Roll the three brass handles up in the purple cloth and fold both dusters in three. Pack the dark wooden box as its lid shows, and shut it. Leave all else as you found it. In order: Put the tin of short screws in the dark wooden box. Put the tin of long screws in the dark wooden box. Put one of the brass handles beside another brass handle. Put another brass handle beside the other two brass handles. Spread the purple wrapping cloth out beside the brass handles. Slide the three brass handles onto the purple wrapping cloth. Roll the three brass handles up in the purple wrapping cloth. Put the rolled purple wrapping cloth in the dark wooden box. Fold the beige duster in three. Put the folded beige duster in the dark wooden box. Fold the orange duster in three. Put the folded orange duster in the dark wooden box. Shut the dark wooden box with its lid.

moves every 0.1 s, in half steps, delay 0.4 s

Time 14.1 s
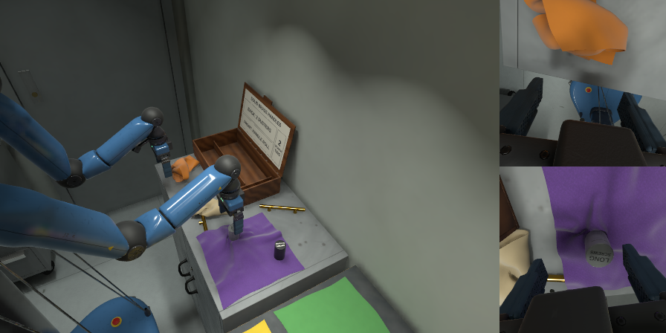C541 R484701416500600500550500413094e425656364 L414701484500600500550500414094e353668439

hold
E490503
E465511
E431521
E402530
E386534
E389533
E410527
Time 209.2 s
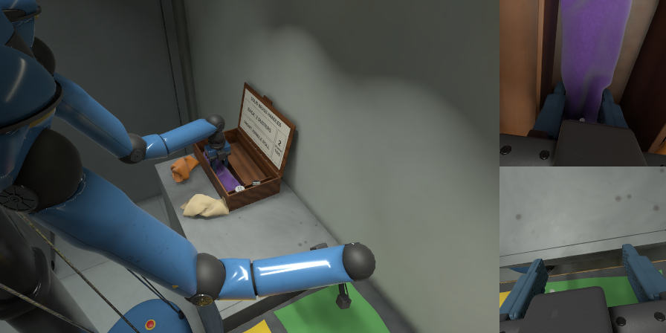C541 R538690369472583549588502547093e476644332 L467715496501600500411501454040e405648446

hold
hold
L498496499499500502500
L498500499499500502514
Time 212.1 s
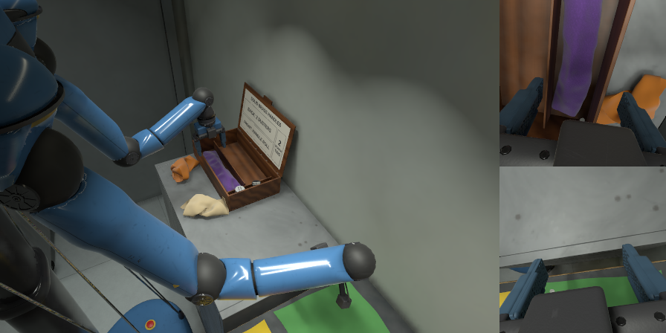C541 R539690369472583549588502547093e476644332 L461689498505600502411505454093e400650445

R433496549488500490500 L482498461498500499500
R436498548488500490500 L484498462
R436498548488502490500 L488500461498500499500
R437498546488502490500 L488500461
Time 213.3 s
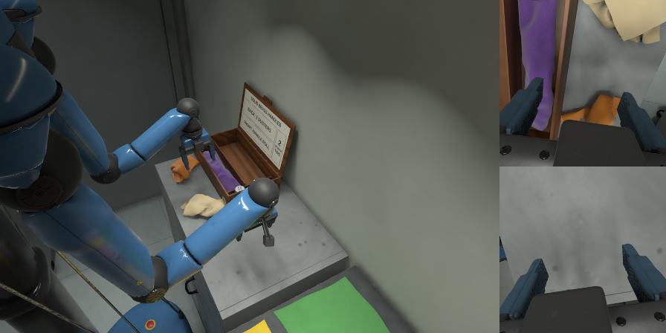C541 R498688400491596527589496546093e442656339 L451689475507600500412506454093e386657430

R443504546495500496500 L494502469
R443506546495500496500 L494502469501500498500
R443506546495500494500 L497504468501500498500
R448506541495500494500 L496504470
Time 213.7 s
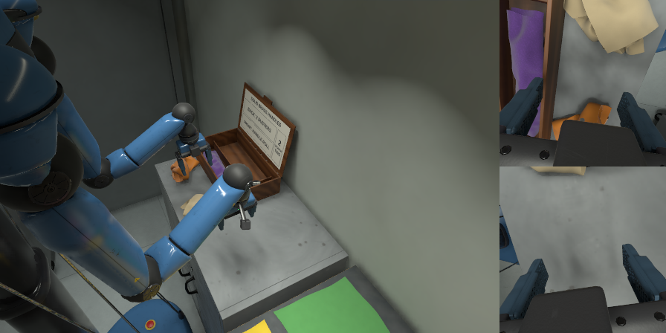C541 R484689411496598522589494546093e438656340 L450689467508600500412507454093e381657426

R468504524 L499502483
R490502507 L499500496
hold
hold
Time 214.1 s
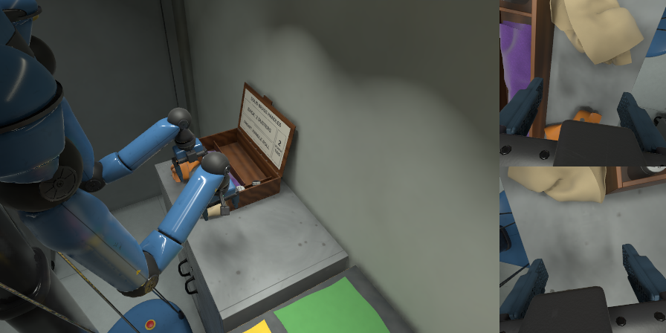C541 R471691422500598517589492546093e436656344 L449690460510600500412508453093e377658423

hold
hold
L496504501490488497495
L491510502483476495489
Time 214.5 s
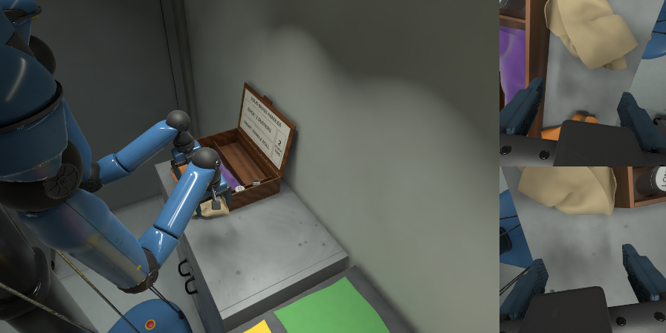C541 R470691423500598517589492546093e436656344 L449690459510600500412508453093e377658423

L491514502481474494500
L491514502480474496484
L493512502480474496500
L493510502481474494492
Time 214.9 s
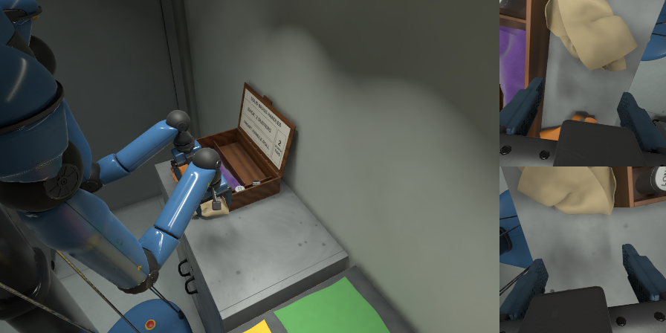C541 R470691422500598517589492546093e436656344 L448691459511599496415507447093e376658423

L493510502481474494500
L493510502480472496495
L494510500480472496500
L496510501483474495494
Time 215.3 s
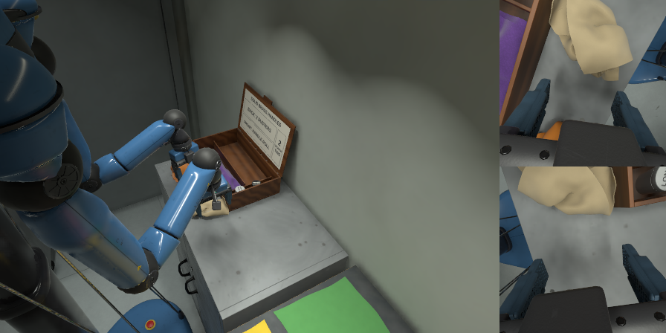C541 R470691423500598517589492546093e436656344 L446694460517597483428501431072e375658422

L496508501483474495500
L496508501480474496494
L498508499480474496500
L498506499480474496497
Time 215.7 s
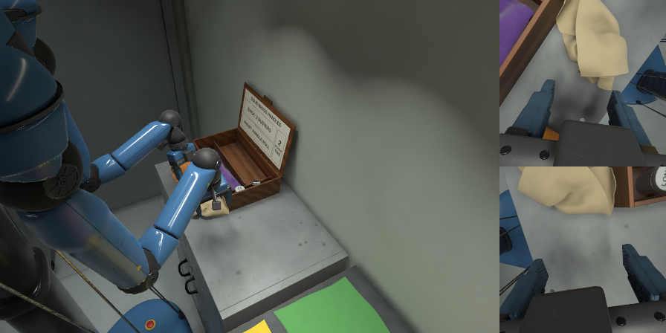C541 R470691423500598517589492546093e436656344 L445696460524593473444491418061e374658421

L497506497479474500500
L497506497479476502500
L497504497480478505500
L497504497479478506495
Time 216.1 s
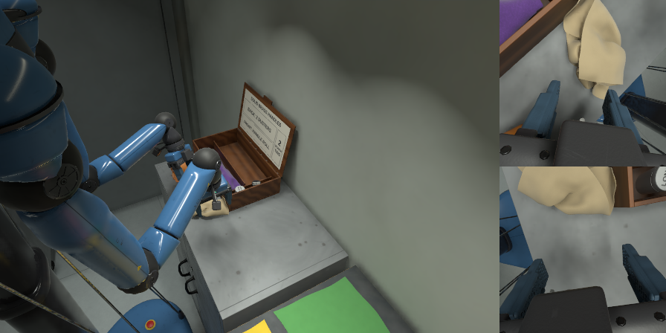C541 R470691422500598517589492546093e436656344 L444698460534588466461480410052e373658420

L497504497477478506500
L497504497478478504497
L499502498478476504500
L499502498477476506497
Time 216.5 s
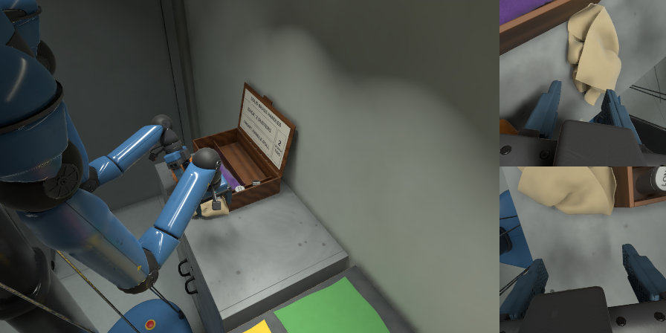C541 R470691423500598517589492546093e436656344 L444699459539582459479464409047e373658420

L499502498477478506500
L497502497478478504497
L498502499478478504500
L499502498477476506497
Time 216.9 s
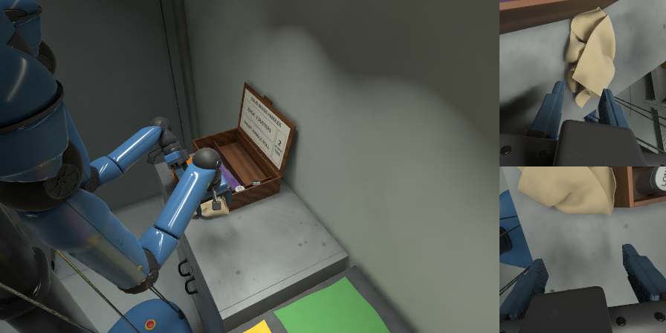C541 R470691423500598517589492546093e436656344 L443700459544576452496448415041e373658420

L499502498479476506500
L499504498480478505497
L500504500478478504500
L500504500477476506497
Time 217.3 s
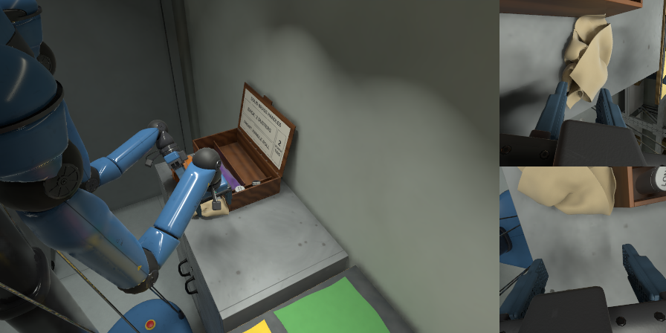C541 R470691422500598517589492546093e436656344 L443701459549569447513434426035e373658420

L500504500477476506500
L501506498478478504497
L502508499478478504500
L502508501480478505500
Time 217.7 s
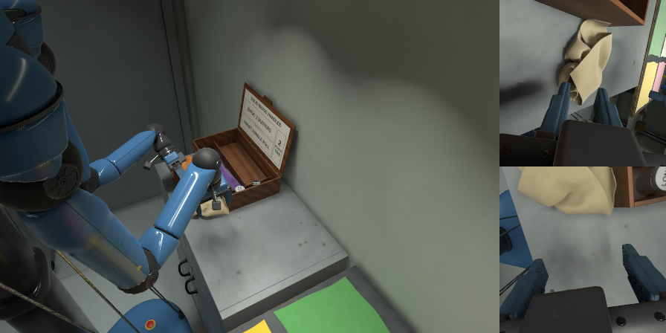C541 R470691422500598517589492546093e436656344 L443702458556563446528424441029e373658419

L500512500489486503500
L500518500
L500520500
L500522500
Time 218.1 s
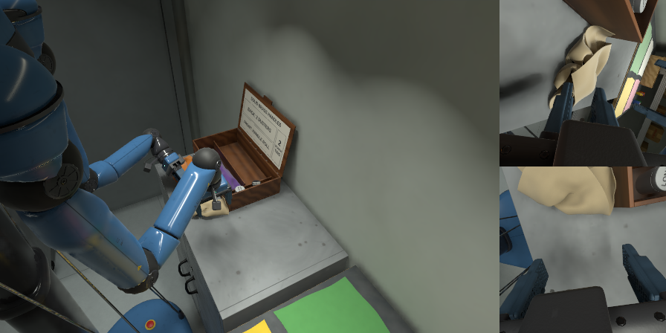C541 R470691423500598517589492546093e436656344 L443703458563556446540417461026e372658418

L500514500
L500504500
hold
hold
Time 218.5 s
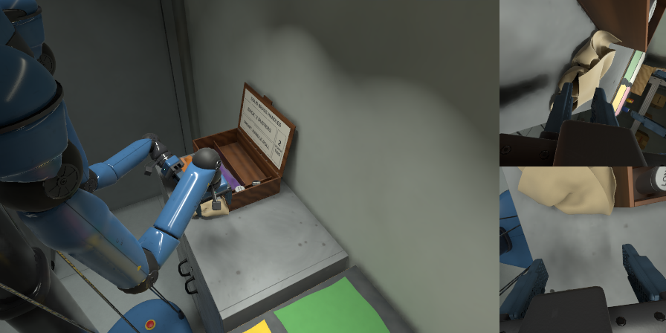C541 R470691422500598517589492546093e436656344 L443707458565554447542416465026e372658418

L503502497
L506506493
L507506492
L509504490
L512502489
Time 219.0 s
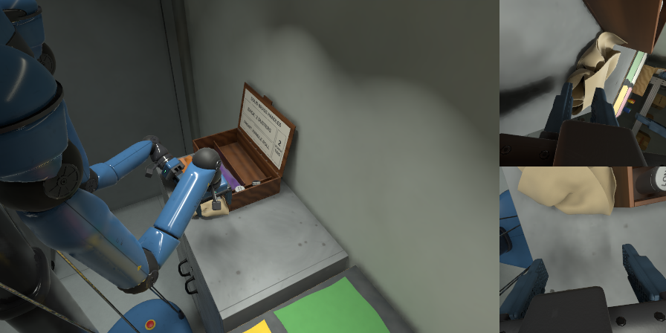C541 R470691422500598517589492546093e436656344 L443709458565555447542416465026e373658418

L512500489
L512500489
L512498489
L514498487
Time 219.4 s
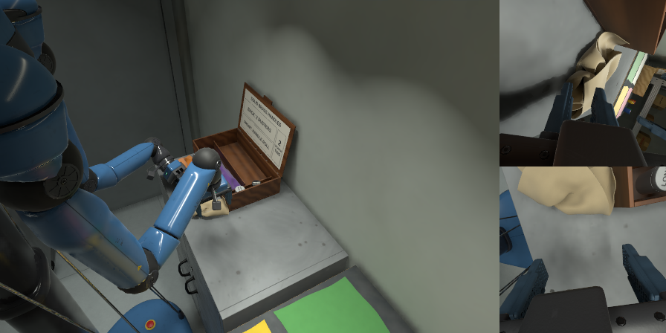C541 R470691423500598517589492546093e436656344 L445710456565555447542416465026e372658418

L517498486
L517498486
L517498486
L510500493
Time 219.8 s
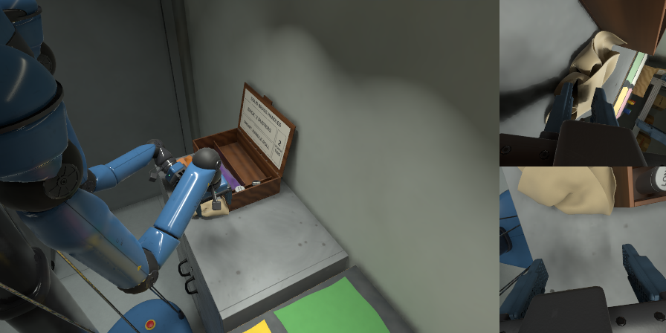C541 R470691422500598517589492546093e436656344 L448710453565555447542416465026e371658417

L503500497
hold
hold
hold
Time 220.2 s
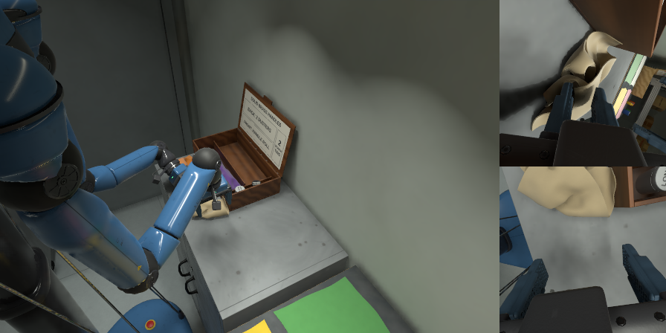C541 R470691422500598517589492546093e436656344 L452710451565555447542416465026e371658417

hold
L499500502
hold
hold
L500500500
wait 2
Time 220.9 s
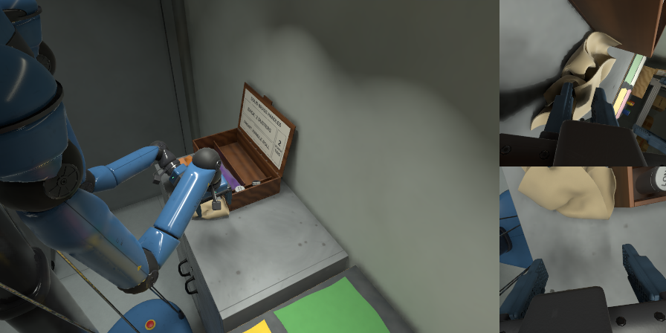C541 R470691423500598517589492546093e436656344 L452710451565555447542416465026e371658417

L500498500500500500493
L500496500500500500486
L500496500
hold
L500498500
L501498498
L503502497
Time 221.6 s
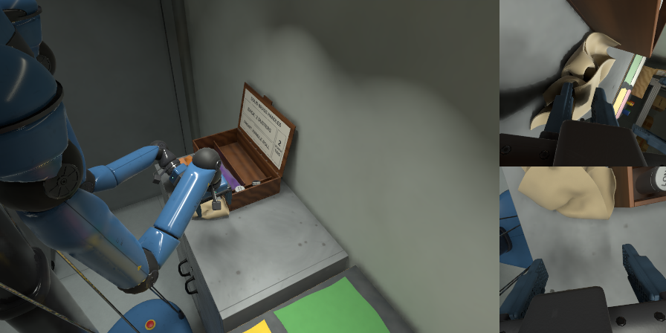C541 R470691422500598517589492546093e436656344 L452709451565555447542416465013e371658417

L506506493
L508506494
L508506494
hold
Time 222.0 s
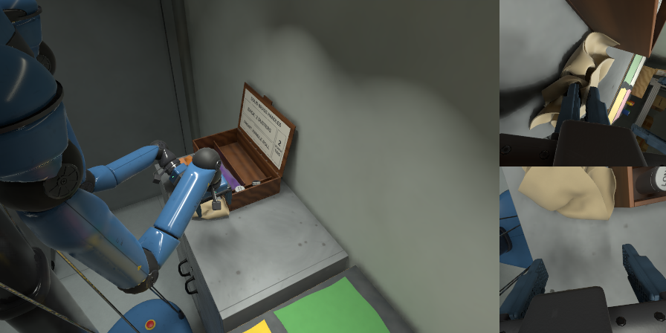C541 R470691423500598517589492546093e436656344 L452709451565555447542416465012e371658417

hold
L500498500500500500496
hold
hold
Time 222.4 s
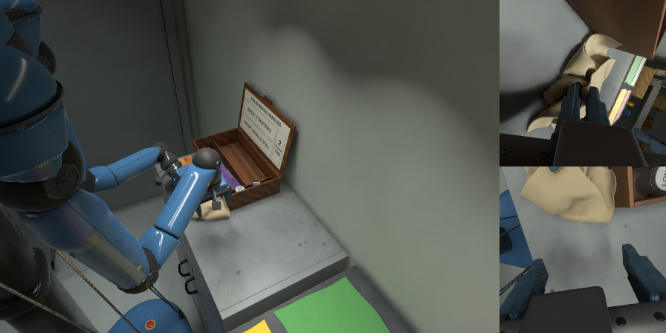C541 R470691423500598517589492546093e436656344 L453710449565555447542416465012e371658417

hold
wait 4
L500500500500500500495
hold
hold
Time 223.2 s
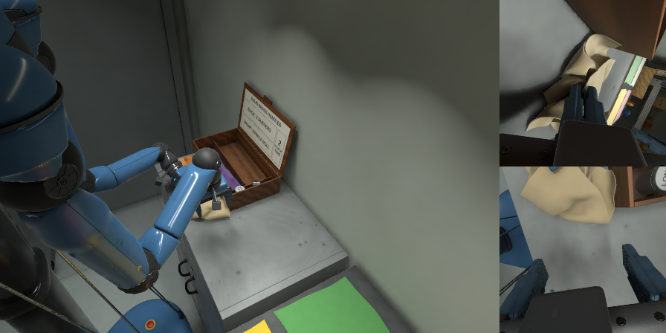C541 R470691423500598517589492546093e436656344 L454710449565555447542416465006e371658417

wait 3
R514496479506502502500 L500474500498492501500
R526494460512502503500 L502448499494482505500
R529494452514502502500 L505438497494480505500
R529494452516504503500 L508438494495480503500
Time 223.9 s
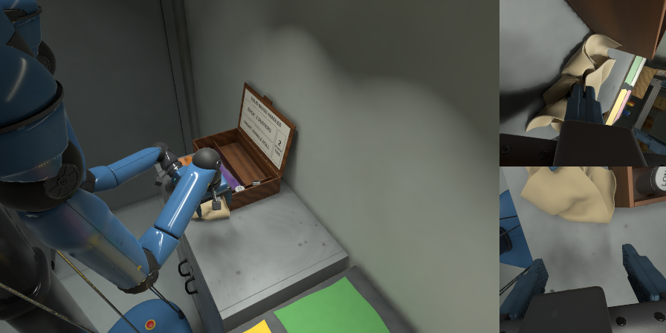C541 R470691423500598517589492546093e436656344 L454710449565555447542416465002e371658417

R530494455516504503500 L510440495495480503500
R529494458514502502500 L510442495494480505500
R530494463514502502500 L511444497494478505500
R530496463513502504500 L514444496494478505500
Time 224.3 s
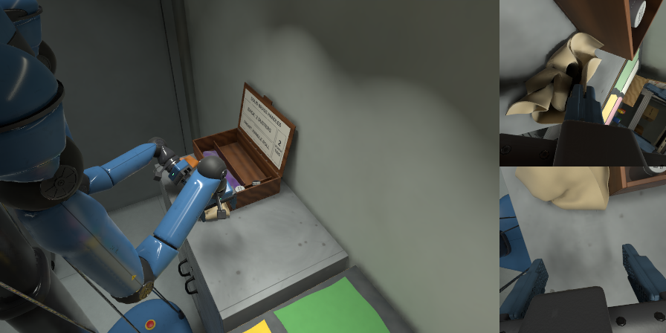C541 R475690414498597526590490543093e433657335 L454700449569555454548417473002e367657411

R527494464513504504500 L512444493494480505500
R525492466514504502496 L513446491495480503500
R525494466514502502500 L515446490495480503500
R527494466514502502492 L518446487494482505500
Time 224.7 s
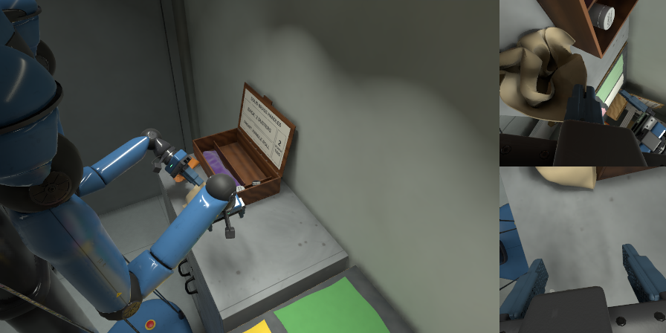C541 R482689405497593537591487540093e429658329 L457687448574557464555418485002e362656407

R528492469512502501500 L523448484494482505500
R527492471512502503496 L528448481495480503500
R527492471512502503500 L531448480495480503500
R527492472512502501496 L532450476494480505500
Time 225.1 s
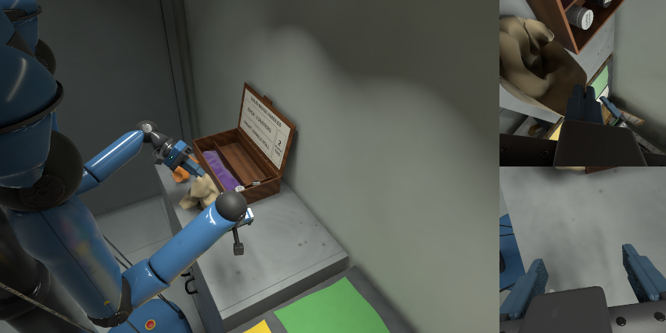C541 R488687397495588547592485537085e426658327 L460675446577558473559420497002e359656407

R526492474512504501500 L535450475494480505500
R526492474512504503496 L537450473494482505500
R526492476512502503500 L538450476494482505500
R525492480512502501496 L538452476494480505500
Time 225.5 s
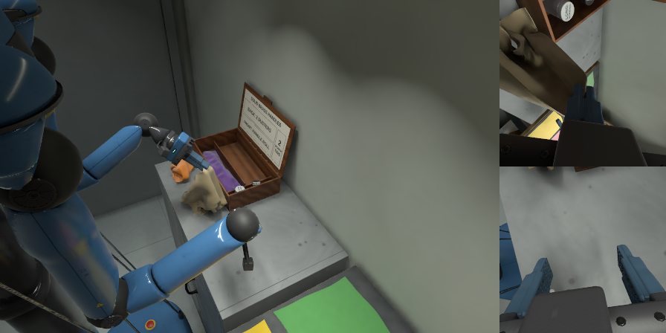C541 R494685390494583556593484534077e426658327 L466663442578560483562422509002e358656411

R522494481512502501500 L538452478495480503500
R522494483512502503500 L537452482495482503500
R521494485510502503500 L536452483494484505500
R521496485508502500494 L536454483496484505500
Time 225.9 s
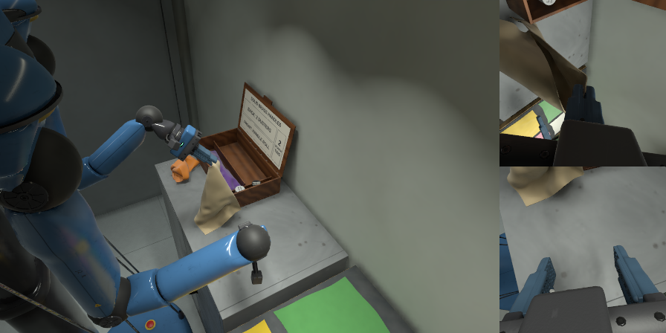C541 R500683385494577564594482530069e428658328 L475652436578562492562425521002e366657418

R520496487506502500500 L537454486497486503500
R518496489506502502500 L539454488497486503500
R518494489508502502500 L540456491497486503500
R519494491508502502494 L542456491497486503500
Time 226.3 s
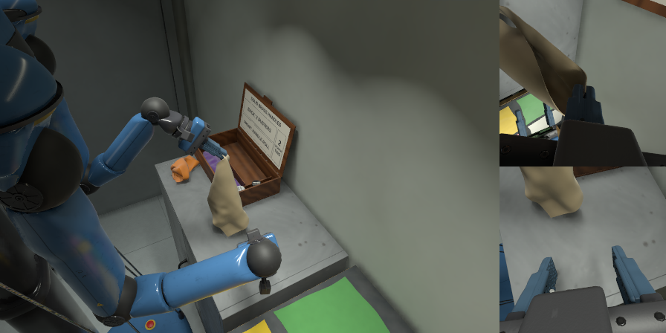C541 R504682381494571570594481527064e431658328 L483642432576565501561427532002e382657422

R519496493508500502500 L542456491495486503500
R518498495506500502500 L543456494495484503500
R518496495506502500500 L545456495497484503500
R516496496508502500500 L541460495497486503500
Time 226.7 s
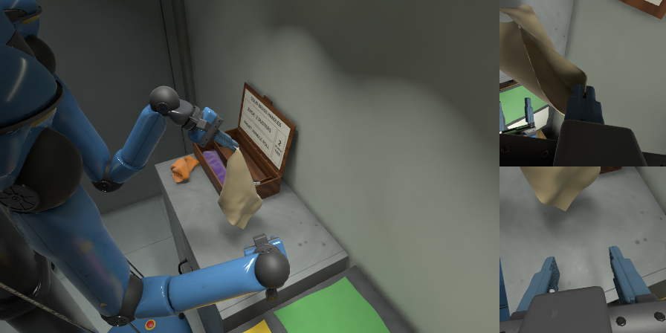C541 R509681379494567574595481525058e434658328 L492632430574567508559430540002e400654422

R509498498 L524474497
R502500501500500500503
L498498501500500500500
hold
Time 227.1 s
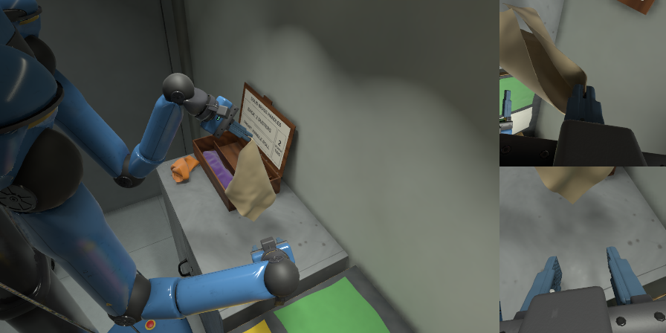C541 R513681377494563577595480523057e438657328 L502622428571569514555433549002e417647420

hold
R500498500500500500494
hold
hold
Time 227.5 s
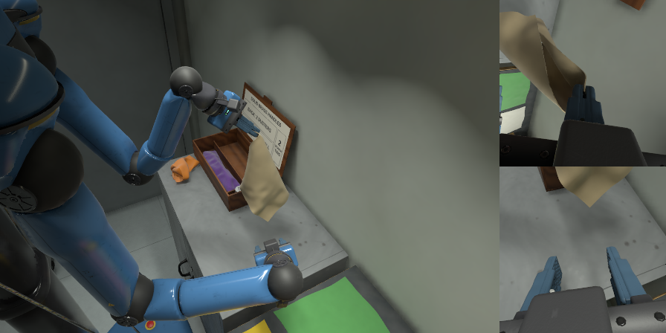C541 R513681377494562578595480523059e438657328 L504620428570569516555433550002e418646420

R500500500500500500504
hold
hold
hold
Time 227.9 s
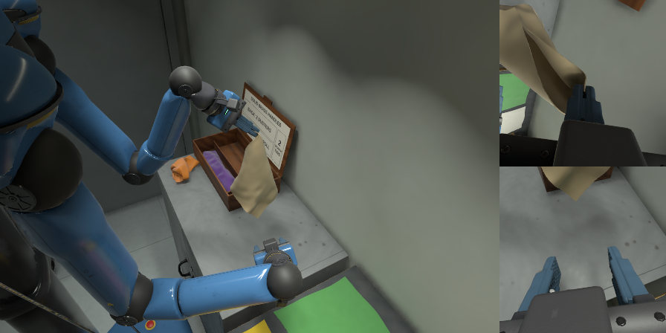C541 R513680377494562578595480523059e438657328 L504620428570569516555433550002e418646420

hold
hold
R499500502
hold
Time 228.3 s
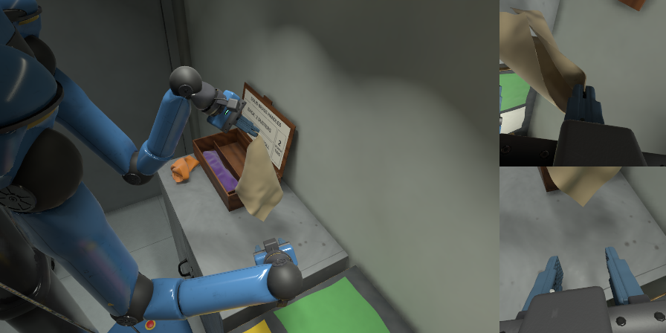C541 R513680378494562578595480523054e438657328 L503620428570569516555433550002e418646420

hold
hold
hold
hold
